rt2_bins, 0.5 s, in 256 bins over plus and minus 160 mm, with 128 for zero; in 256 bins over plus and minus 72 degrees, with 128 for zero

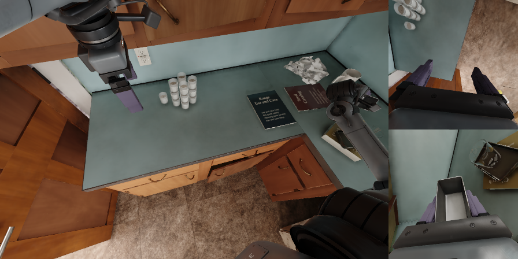R 168 -871 235, -33 -82 -46, -27 55 -79, 59. L 504 -51 473, 2 -4 -100, -96 27 -3, 94. Base. Camera 215 -36 730, 41 -27 -87, -55 -84 0

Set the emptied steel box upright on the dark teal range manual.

0 204 166 107 151 174 190 122 128 128 128 128 128 128 0 128 128 128
